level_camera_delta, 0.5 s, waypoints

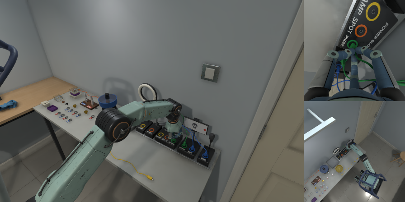R 131 739 744, 12 98 17, 56 -21 80, 3, tips 0 -7 144, 10 6 146, -9 5 146. Base. Camera 818, 0 54 84, 100 1 0

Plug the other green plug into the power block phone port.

R498503499498500502497t500496499i496498496m503498496 B500500500
